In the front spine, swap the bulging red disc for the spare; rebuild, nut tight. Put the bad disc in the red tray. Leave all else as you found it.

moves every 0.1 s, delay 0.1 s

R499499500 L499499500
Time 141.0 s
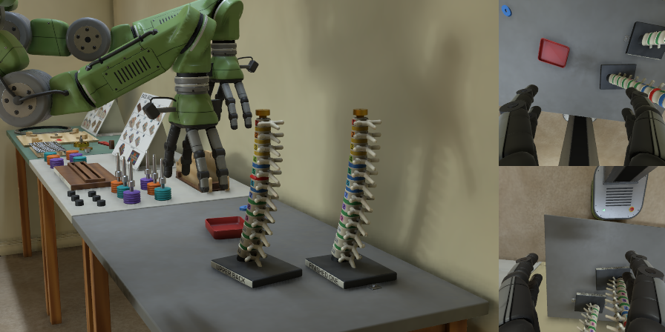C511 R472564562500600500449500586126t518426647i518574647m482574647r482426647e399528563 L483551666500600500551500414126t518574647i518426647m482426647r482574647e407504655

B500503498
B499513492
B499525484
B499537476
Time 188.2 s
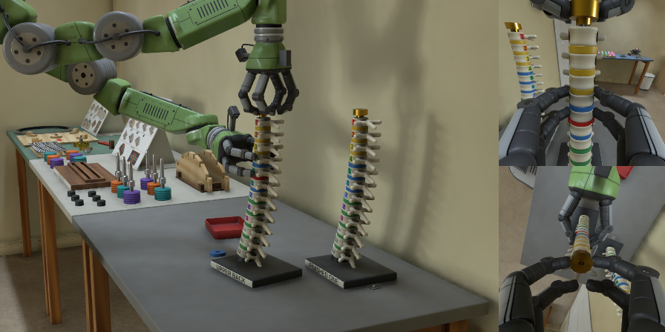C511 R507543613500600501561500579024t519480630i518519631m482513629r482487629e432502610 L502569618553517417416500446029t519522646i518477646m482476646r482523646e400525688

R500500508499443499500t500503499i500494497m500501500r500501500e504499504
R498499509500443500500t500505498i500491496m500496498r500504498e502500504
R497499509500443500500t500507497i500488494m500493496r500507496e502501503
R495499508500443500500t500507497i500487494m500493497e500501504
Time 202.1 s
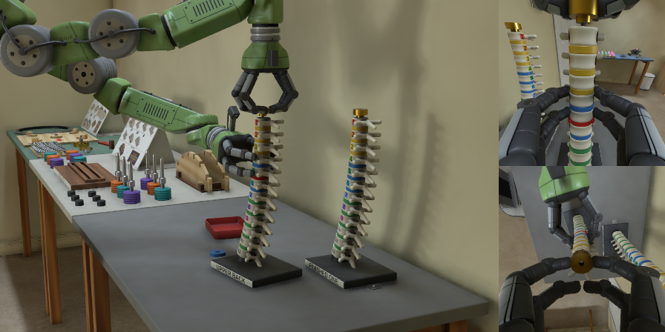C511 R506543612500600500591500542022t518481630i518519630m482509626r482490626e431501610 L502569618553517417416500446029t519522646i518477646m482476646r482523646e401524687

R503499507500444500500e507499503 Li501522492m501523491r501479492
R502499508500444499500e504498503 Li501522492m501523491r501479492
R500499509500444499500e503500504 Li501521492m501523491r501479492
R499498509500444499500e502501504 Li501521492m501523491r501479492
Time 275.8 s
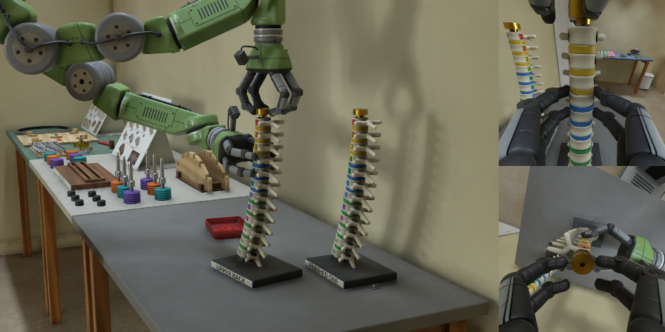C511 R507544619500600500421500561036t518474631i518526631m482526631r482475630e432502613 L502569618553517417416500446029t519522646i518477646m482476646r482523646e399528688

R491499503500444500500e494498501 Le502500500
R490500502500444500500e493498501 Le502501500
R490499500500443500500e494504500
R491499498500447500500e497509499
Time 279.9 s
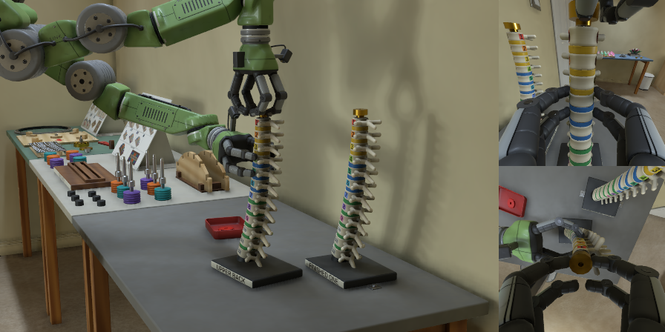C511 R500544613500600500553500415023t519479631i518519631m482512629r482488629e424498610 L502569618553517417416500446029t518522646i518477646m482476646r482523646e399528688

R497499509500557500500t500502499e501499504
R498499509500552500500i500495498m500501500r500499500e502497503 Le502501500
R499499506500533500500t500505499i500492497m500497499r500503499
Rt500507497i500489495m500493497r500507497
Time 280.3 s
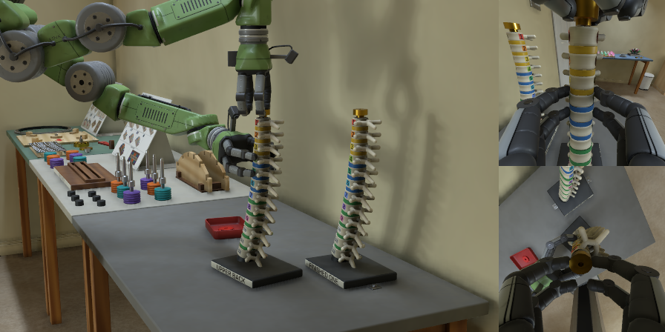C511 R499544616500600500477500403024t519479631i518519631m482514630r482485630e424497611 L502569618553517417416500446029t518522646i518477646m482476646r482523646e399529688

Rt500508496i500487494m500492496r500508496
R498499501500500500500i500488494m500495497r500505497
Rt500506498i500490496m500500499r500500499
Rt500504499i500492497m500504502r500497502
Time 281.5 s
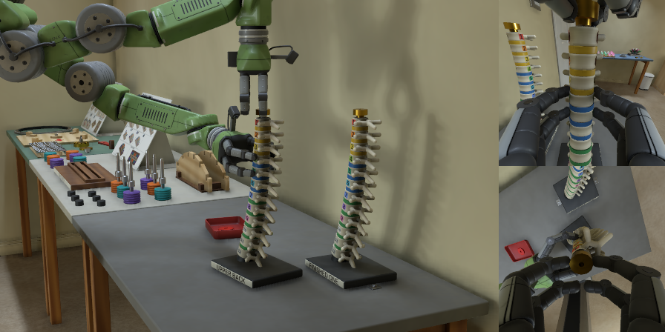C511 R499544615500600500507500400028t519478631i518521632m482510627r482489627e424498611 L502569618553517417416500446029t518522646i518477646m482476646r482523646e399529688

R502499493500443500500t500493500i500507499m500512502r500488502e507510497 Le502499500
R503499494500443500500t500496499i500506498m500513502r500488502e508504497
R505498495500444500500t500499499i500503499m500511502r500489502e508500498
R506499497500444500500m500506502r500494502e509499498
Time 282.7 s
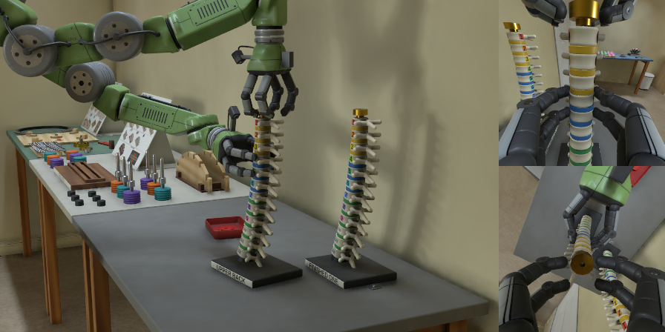C511 R508544613500600500548500587036t519474631i518526631m482526630r482475630e432502610 L502569618553517417416500446029t518522646i518477646m482476646r482523646e399529688

R500499509499444500500e503501504
R499499509500444499500e500499505
R496499509500444500500e499500504
R494499508500444500500e499500504
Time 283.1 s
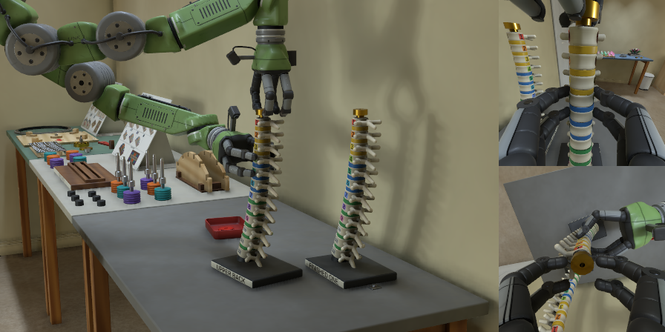C511 R508544617500600500466500594036t519474631i518526631m482526630r482475630e433502612 L502569618553517417416500446029t518522646i518477646m482476646r482523646e399529688

R493499507500444500500e497501503
R492499506500444500500e496501503
R491499505500444500500e495501502
R491499503500444499500e493500501
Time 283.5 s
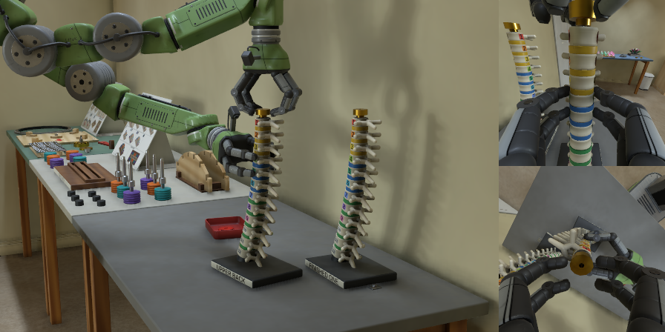C511 R505544619500600500407500537036t519474631i518526631m482526630r482475630e431502613 L502569618553517417416500446029t518522646i518477646m482476646r482523646e399529688

R490499501500443500500e493500500
R490499499500443500500e494501499 Le501502500
R492499499500457500500
R496499500500479500500
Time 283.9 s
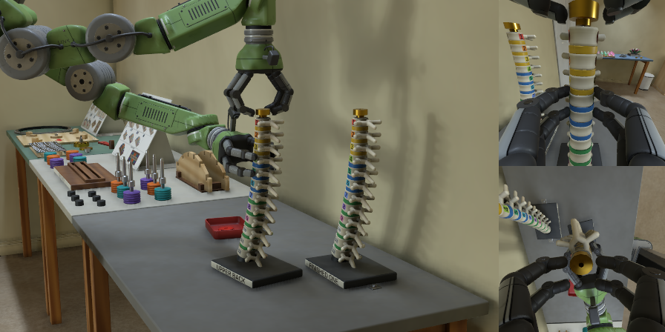C511 R502544619500600500410500456036t519474631i518526631m482526630r482475630e428503613 L502569618553517417416500446029t518522646i518477646m482476646r482523646e399528688

hold
hold
R498499500
Rt500505500i500495500m500495500r500505500
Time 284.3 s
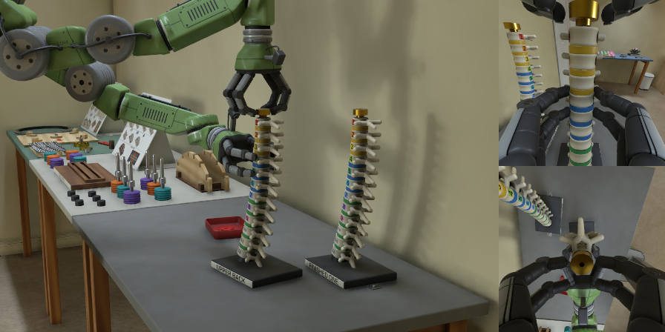C511 R502544619500600500415500447036t519474631i518526631m482526630r482475630e427503613 L502569618553517417416500446029t518522646i518477646m482476646r482523646e399529688

hold
Ri500495500m500495500r500505500
Rt500502500i500495500m500495500r500505500
Rt500497500i500495500m500495500r500504500
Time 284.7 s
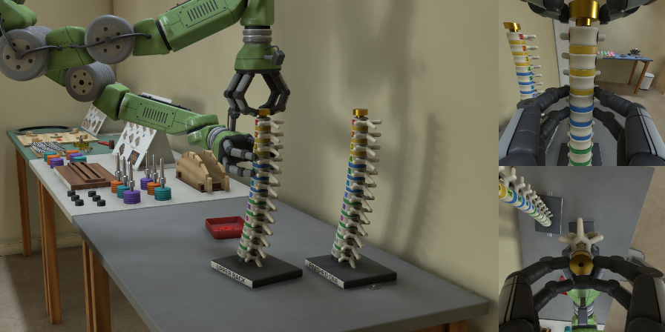C511 R501544619500600500415500447027t519479631i518521631m482521630r482480630e427503613 L502569618553517417416500446029t518522646i518477646m482476646r482523646e399529688

Rt500499499i500498499m500498499r500502499
Rt500502498i500495497m500496497r500504497
Rt500506497i500491495m500493496r500508496
R501499502500513500500r500507496
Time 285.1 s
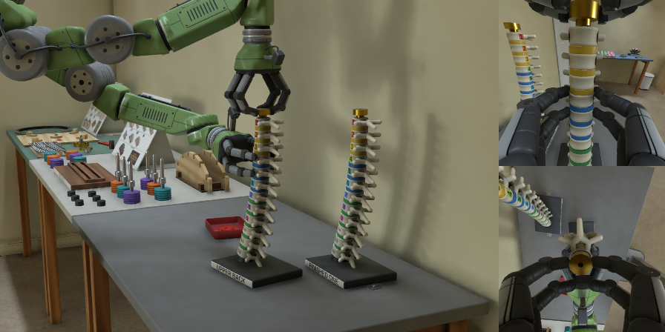C511 R501544619500600500415500447025t519478630i518519630m482516629r482484629e427503613 L502569618553517417416500446029t518522646i518477646m482476646r482523646e399529688

R504498503500535500500t500507498i500489496m500493498r500507498
R506498503500551500500t500507498i500488496m500495499r500505499
R507498501499556500500t500507498m500496499
R507499499499556500500i500487495m500498500
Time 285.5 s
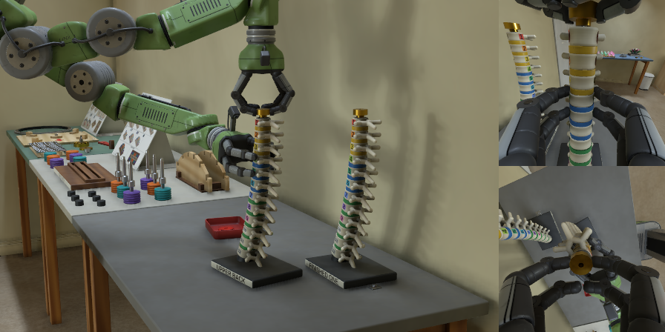C511 R504544620500600500400500501023t519480630i518519631m482508626r482492626e428500613 L502569618553517417416500446029t518522646i518477646m482476646r482523646e399529688

R507499497500556499500t500506498i500489495m500500501r500500501e508493499
R506499495500556499500t500504498i500491496m500503502r500497502e508499498
R504499494500556500500t500503499i500493497m500504502r500496502e507498497
R503500493500556500500t500502499i500494497m500505502r500495502e506498497
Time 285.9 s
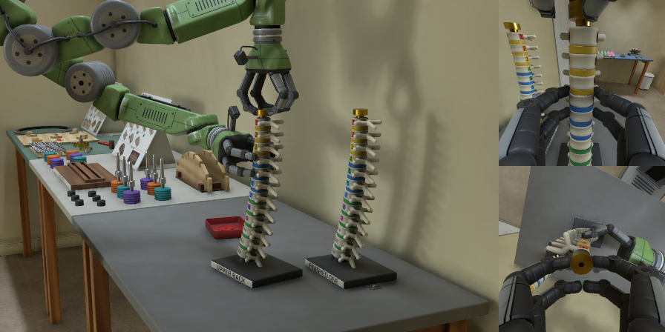C511 R507544618500600500435500576023t519480630i518519631m482509627r482491627e431496613 L502569618553517417416500446029t518522646i518477646m482476646r482523646e399529688

R502500492500556500500t500502499i500495498m500504502r500496502e505500496
R499499491500556500500t500501499m500503501e503501496
R497499491500556500500t500501500i500495499m500503501r500498501e500500496
R496500492500556500500m500502501e499501496
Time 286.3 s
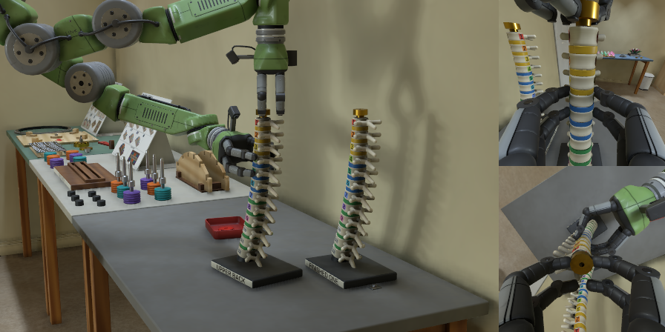C511 R508544615500600500514500599024t519480630i518520631m482513629r482487629e432496611 L502569618553517417416500446029t518522646i518477646m482476646r482523646e399529688

R494500492500556500500t500503499i500492496m500498499r500501499e498502496
R492500493500556500500t500505498i500489495m500495498r500505498e496502497
R491500495500556500500t500507497i500487494m500493497r500507497e496504498
R490500496500556500500i500487494e495502499
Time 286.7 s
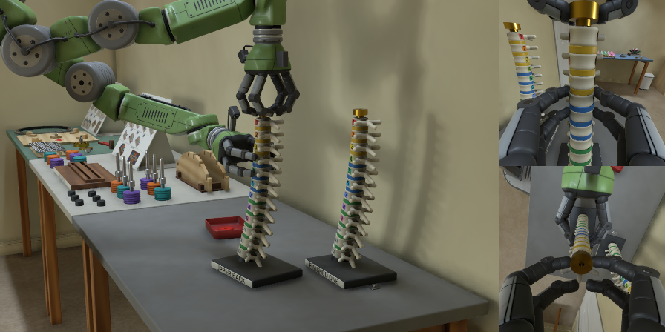C511 R506544612500600500584500555023t519480630i518519631m482512628r482489628e430496610 L502569618553517417416500446029t518522646i518477646m482476646r482523646e399529688

R490499498500556500500t500505498i500489495m500498499r500502499e494502499
R489499500500557500500t500504498i500491496m500502501r500498501e494504500
R489500502500557500500t500503499i500493497m500504502r500496502e494503501
R490500504500556500500t500502499i500494498m500505502r500495502e495501502
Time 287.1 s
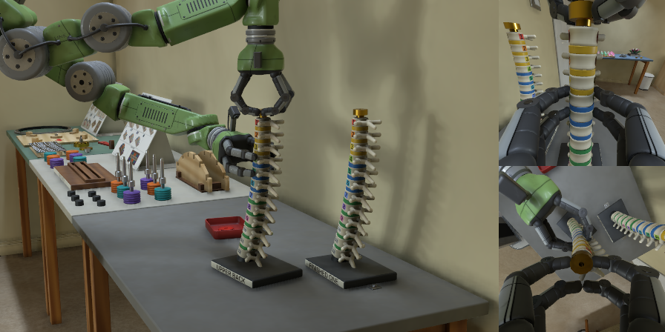C511 R503544611500600500596500473023t519480631i518519631m482509627r482492627e427498609 L502569618553517417416500446029t518522646i518477646m482476646r482523646e399529688

R491500505500556500500t500502499i500495498r500496502e496502502
R492500507500556500500t500502499m500503501r500496501e497504503 Lt501486495i500520493
R494500508500556500500i500496498e498502503
R495500509500556500500r500499500e500499503
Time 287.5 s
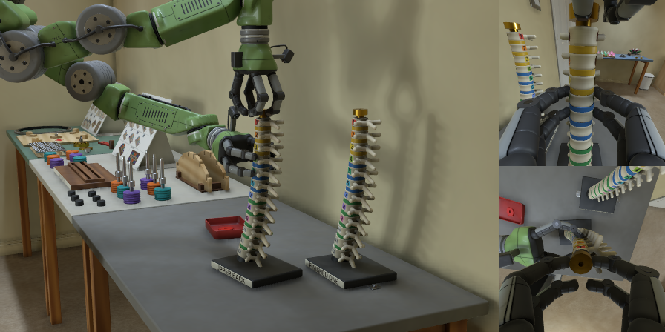C511 R500544613500600500543499410024t519479631i518519631m482514629r482487629e424498610 L502569618553517417416500446029t519522646i518477646m482476646r482523646e399529688

R497499509500556500500t500504499i500492497m500498499r500503499e501496504
R499499507500544500500t500506497i500489495m500494497r500506497e502499503
R499499504500521500500t500508496i500487494m500493496r500508496
R498499502500505500500r500505497
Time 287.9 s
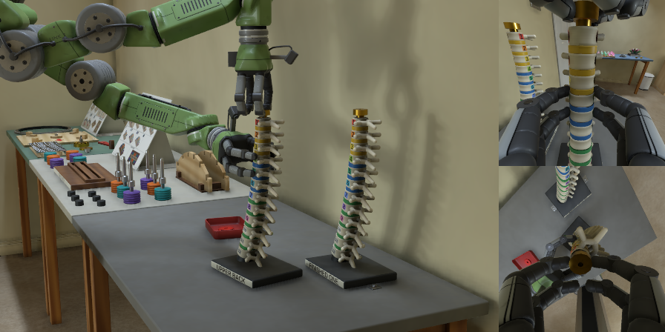C511 R500544616500600500475500403023t519479630i518518631m482511628r482490628e424498611 L502569618553517417416500446029t519522646i518477646m482476646r482523646e400528688

Rt500507497i500489495m500498499r500502499
Rt500506498i500491496m500502501r500498501
Rt500503499i500495498m500501501r500499501
Rt500500499i500499500m500500499r500501500
R498500499500487500500t500499500i500501500m500500499r500500499
R498500495500464500500t500498500i500501500m500501500r500499500
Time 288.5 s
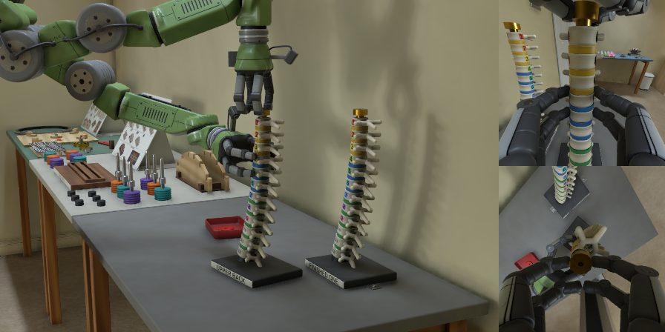C511 R499544616500600500474500404024t519479630i518519631m482509626r482492627e424498612 L502569618553517417416500446029t519522646i518477646m482476646r482523646e399528688

R499500493500447500500t500498500i500502500m500503501r500497500
R500499493500442500500t500497499i500502499m500504500r500496500
R502498493500441500500t500493499i500507499m500513502r500486502
R504499493500442500500t500496500m500513503r500486503e508504497
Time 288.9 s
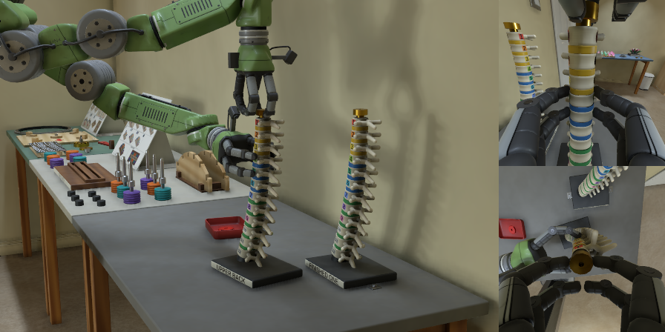C511 R500544614500600500541500409029t519476630i518522631m482511626r482490626e425501610 L502569618553517417416500446029t519522646i518477646m482476646r482523646e399528688

R505499495500442500500t500500501i500504500m500511504r500488504e508501497
R506499497500442500500i500499500m500506503e509500498
R507499499500442500500i500499500r500497501e510499499
R508499500500441500500i500499500m500502501e510500500
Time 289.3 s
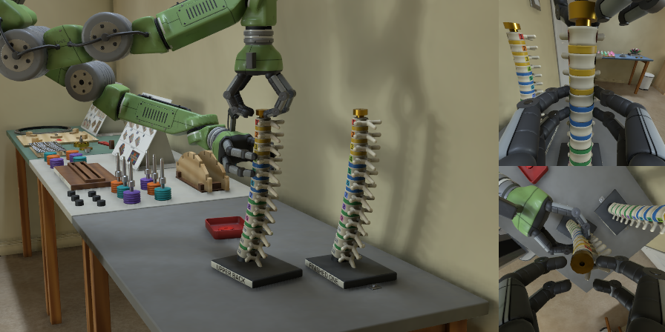C511 R502544611500600500596500473037t519474631i518527631m482524630r482476630e428502609 L502569618553517417416500446029t519522646i518477646m482476646r482523646e399529688

R507499502500441500500r500499500e510500501 Le502497500
R506499504500442500500m500501500e509501502
R505499506500442499500e508500503
R504499508500441499500
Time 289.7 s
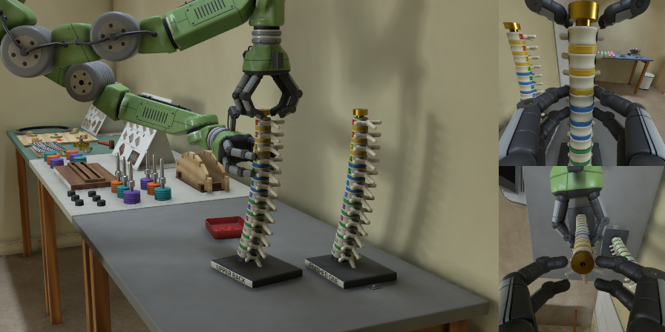C511 R506544612499600500582501557036t519474631i518526631m482525631r482475630e432502610 L502569618553517417416500446029t519522646i518477646m482476646r482523646e399529688

R503498509500441500500
R501499509500442500500e505499504
R499499509500442500500e501498504
R497499509500442500500e500500504
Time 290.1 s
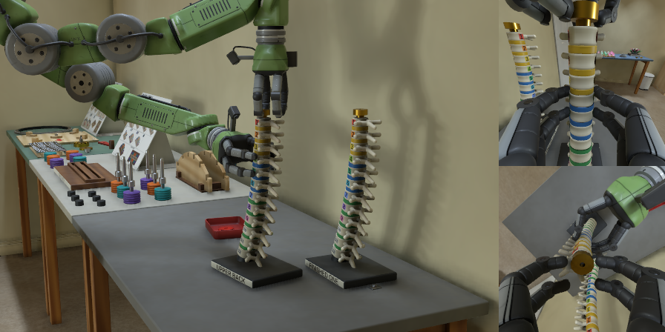C511 R508544615500600500507500600036t519474631i518526631m482526631r482475630e434503611 L502569618553517417416500446029t519522646i518477646m482476646r482523646e399529688

R496499507500455500500e500500503
R497499504500478500500e500499502
Re501499501
hold
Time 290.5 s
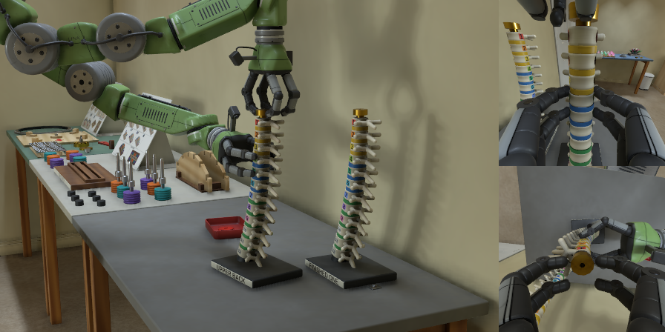C511 R507544618500600500447500585036t519474631i518526631m482526631r482475630e433502612 L502569618553517417416500446029t519522646i518477646m482476646r482523646e399529688

hold
Rt500505500i500495500m500495500r500504501
R499498501500500499500
Ri500495500m500495500r500505500
R498499501t500503500i500495500m500495500r500505500
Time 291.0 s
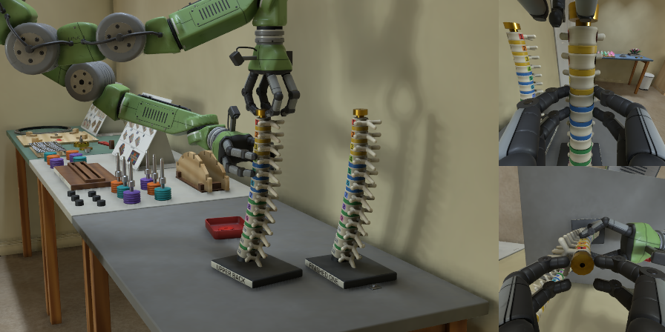C511 R508544618500600500447500585029t519478631i518523631m482523631r482477631e433502612 L502569618553517417416500446029t519522646i518477646m482476646r482523646e399529688

Ri500500499m500495500r500505500
Rt500502500i500501500m500495500r500505500
Rt500497500m500495500r500505500
Rm500495500r500505500
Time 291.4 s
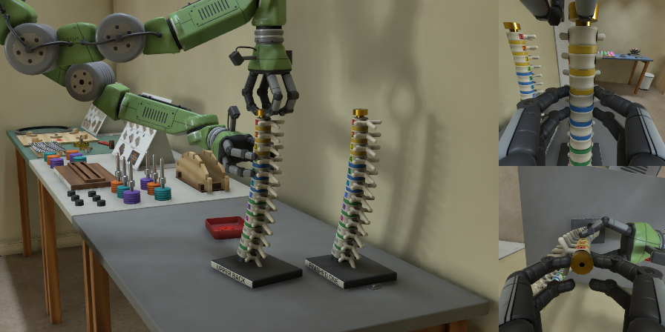C511 R508544618500600500447500585026t519480631i518522631m482517631r482483631e433503612 L502569618553517417416500446029t519522646i518477646m482476646r482523646e399529688

Rm500495500r500505500
Rm500495500r500505500
Rm500495500r500505500
Rm500495500r500505500
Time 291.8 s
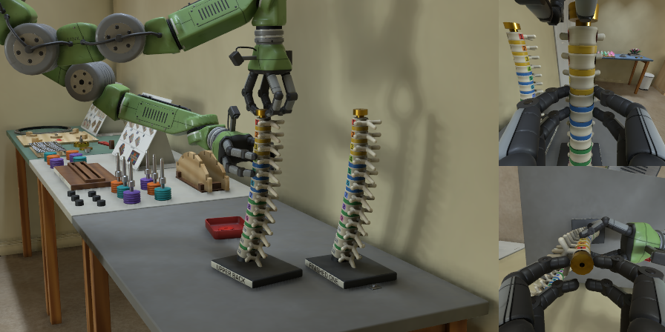C511 R508544618500600500447500585029t519477631i518522631m482511631r482489631e433503612 L502569618553517417416500446029t519522646i518477646m482476646r482523646e399529688

Rm500495500r500505500
R499499500500502500500t500508497i500493497m500494496r500506496
R499499499500512500500t500518491i500478488m500481486r500519485
R500499497500524500500t500507500i500500501m500498500r500503500
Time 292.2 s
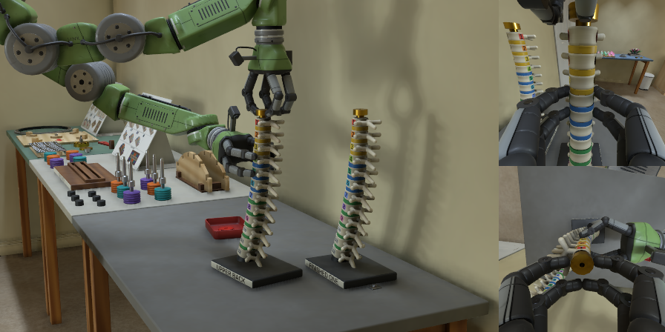C511 R508544618500600500448500585027t519479631i518522631m482506631r482493631e433502612 L502569618553517417416500446029t519522646i518477646m482476646r482523646e399529688

R500499495500538500500t500507498i500490496m500491495r500510495
R499498494500550500500t499516492i500476486m500479485r500521484
R498499493500555500500t499523483i500465472m500469470r500531469
R496499493500556500500t500524482i500465472m500469470r500531469
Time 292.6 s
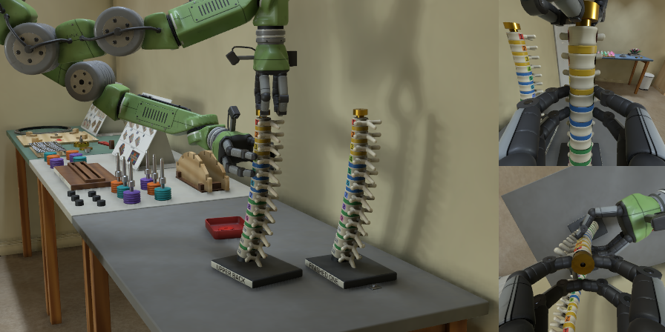C511 R508544615500600500500500600022t519483631i518521630m482505630r482495630e432499611 L502569618553517417416500446029t519522646i518477646m482476646r482523646e399529688

R495499494500556500500t500525482i500464473m500468470r500533469e497496497
R494499495500557500500e497500497
R493499496500557499500m500468469e496502498 Lt499486495i501520493m501522492r501478492
R492499497500555500500e495502498 Li501520493m501522491r501478492
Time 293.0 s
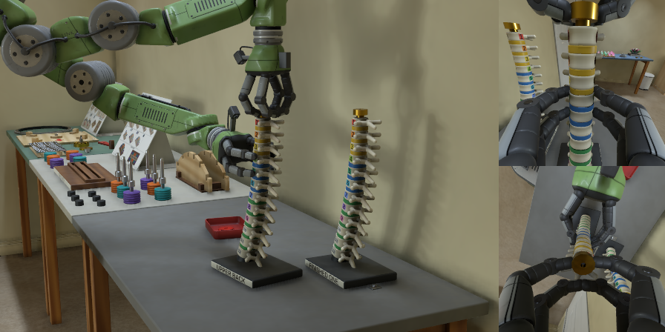C511 R506544612500600500575500567020t518484630i518520630m482505630r482495630e430497610 L502569618553517417416500446029t519522646i518477646m482476646r482523646e399529688

R493499498500548500500e496502499 Li501520493m501522491r501478492
R494499499500540500500e497501500 Li501520493m501522492r501478492
R495499500500532500500e498502500 Li501520493m501522492r501478492
R496499500500525500500e499502500 Li501520493m501523492r501478492
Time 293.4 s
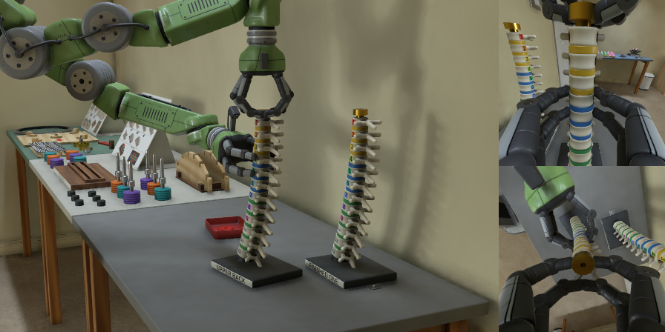C511 R503544611500600500600500500020t518484630i518520630m482505630r482495630e427498609 L502569618553517417416500446029t518522646i518477646m482476646r482523646e400528688

R497499500500521500500 Li501520493m501523492r501478492
R497499500500518500500 Li501520493m501522492r501478492
R497499500500516500500 Li501520493m501523491r501478492
R497499500500516500500e500501500 Li501520493m501523491r501478492
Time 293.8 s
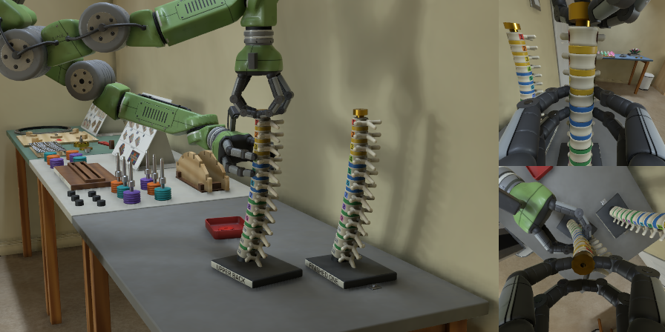C511 R502544612500600500595500467020t518484630i518520630m482505630r482495630e426497609 L502569618553517417416500446029t518522646i518477646m482476646r482523646e400528688

R497499500500516500500 Li501520493m501523492r501478492
R497499500500516500500e501501501 Li501520493m501522492r501478492
R497499500500517500500 Li501520493m501522492r501478492
R497499500500517500500e501501501 Li501520493m501522492r501478492
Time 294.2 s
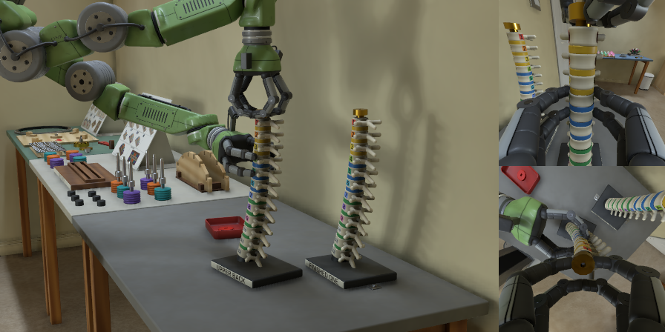C511 R501544612500600500584500446020t518484630i518520630m482505630r482495630e425498609 L502569618553517417416500446029t518522646i518477646m482476646r482523646e399529688

R497499500499516500500e502503501 Li501520493m501522492r501478492
R497499500499515500500 Li501520493m501522492r501478492
R498499500500510500500 Li501520493m501522492r501478492
Li501520493m501522492r501478492
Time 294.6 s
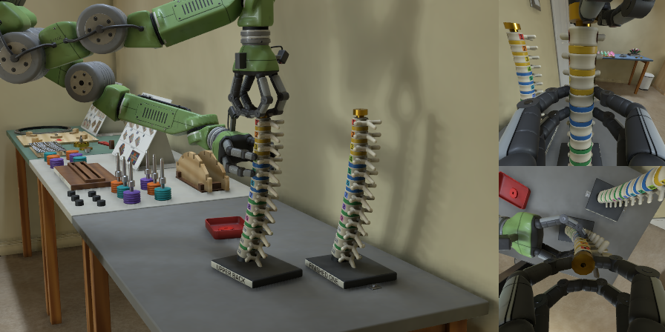C511 R500544613500600500569500428020t518484630i518520630m482505630r482495630e425498610 L502569618553517417416500446029t518522646i518477646m482476646r482523646e399529688

Li501520493m501522492r501478492
Li501520493m501523492r501478492
R499499500500500500500
hold
hold
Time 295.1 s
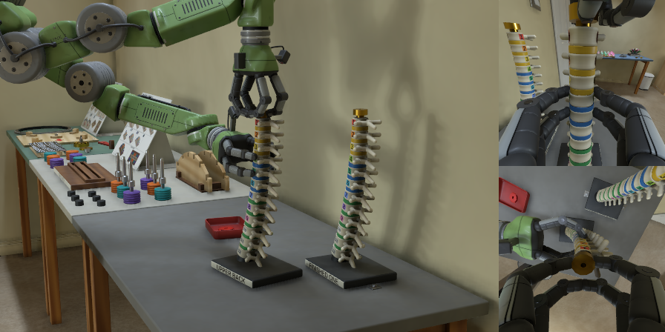C511 R500544613500600500567501426020t518484630i518520630m482505630r482495630e425498610 L502569618553517417416500446029t518522646i518477646m482476646r482523646e399529688

hold
R499499501500500500500
Rt501524481i499464473
Ri500464474r500532468
Rm500469468r500531468
Rt501524483i500465475m500470470r500529470 Li501519494m501521492r501479492
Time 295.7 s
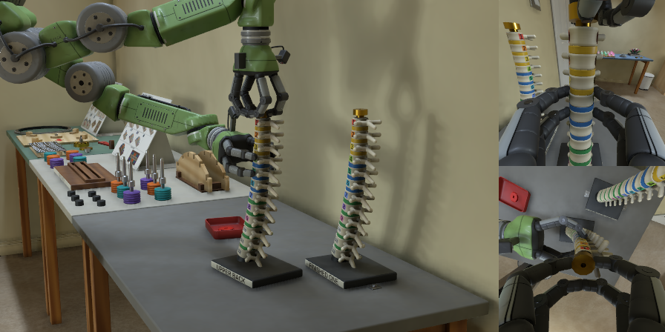C511 R500544613500600501568501427020t518484630i518520630m482505630r482495630e425498610 L502569618553517417416500446029t518522646i518477646m482476646r482523646e399529688

R498499500t501512493i500480491m500485488r500515488 Lt500493498i500510498m500511497r500490497
R498499499499502499500t500500499i500499500m500502500r500498500 Lt500501500i500501500m500500501r500500501
R498499498t500499499i500499500m500504500r500496500 Li500499500m500499500r500501500
Rt500499499i500501499m500505500r500495500 Lt500501500i500499500m500498500r500501500
R499500500500501500500t500499499i500501499m500505500r500496500 L496499505t500502499i500498499m500498499r500501499
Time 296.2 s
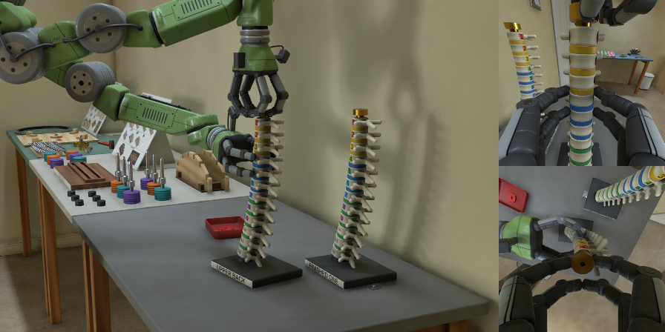C511 R500544613500600500567500426025t518481631i518522631m482508630r482492630e424498610 L502569618553517417416500446033t518524646i518475647m482475646r482525646e399529688

Rt500498499i500502499r500496500 L491499513t500503500i500497500m500497500r500503500
R498495501t500494500i500508500m500513501r500487501 L483498524t500510500i500491500m500491500r500509500
R498488501t500489500i500513505m500518501r500481501 L474496533t500510500i500491500r500510500
R493482498500499497500t501487501i500514509m500519500r500481500 L469494537t500508500i500493500r500508500
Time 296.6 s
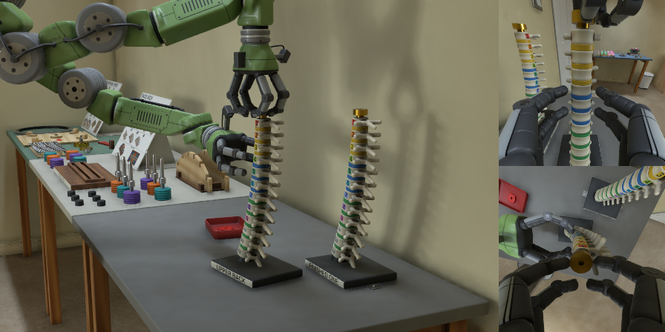C511 R500543612500600500567500425034t518476630i518526630m482517630r482484631e424498610 L497569625553518417416500446045t518530646i518469646m482469646r482530646e393533691

R484478493500498493500t501493501i500509506e483510496 L468493534m500497500
R476479487500497488500t500499501i500502501m500506500e470521494 L474493525
R470481481500496485500t500502500i500497496r500498500e460529493 L482495516e489503505
R468483479500496484500i500496495e478517495 L490497508e492502504
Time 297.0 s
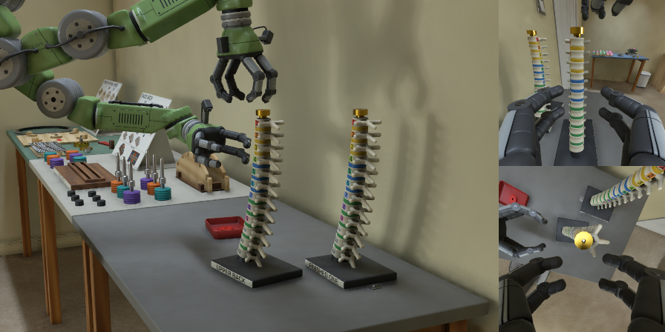C511 R494535608514599500568491428053t518468631i518536637m482532631r482468631e416501608 L486566638553518417416500446055t518535646i518465646m482465646r482536646e378540698

R471486482500497486500i500496495 L496499503
R478490487499498489500m500499500r500501500
R486493492499498493500i500498498
R492496497
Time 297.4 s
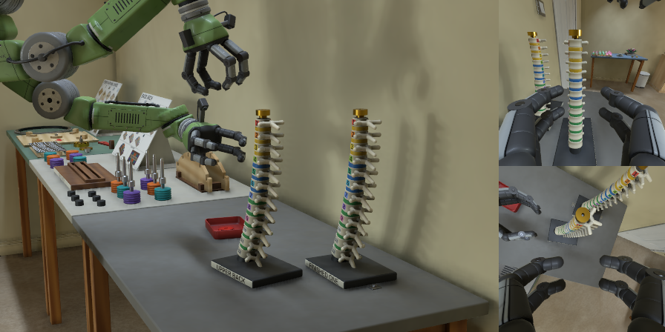C511 R484529601533594501568477431047t518469631i518531631m482532631r482468631e400511605 L484566639553517417416500446055t518535646i518465646m482465646r482536646e375540699

R496499500500500499500
R498500500
hold
hold
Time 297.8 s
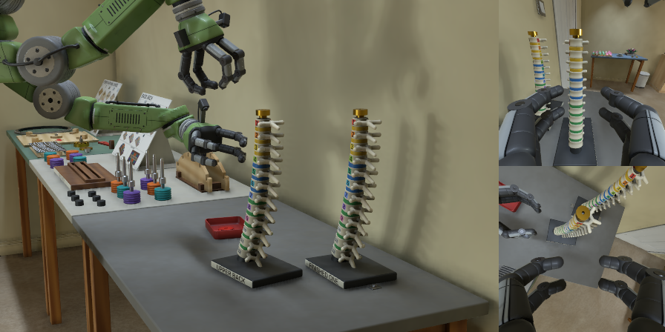C511 R483529600535594501568476431046t518469631i518531631m482531631r482469631e397513605 L484566639553517417416500446055t518535646i518465646m482465646r482536646e375540699

hold
hold
L499499500
hold
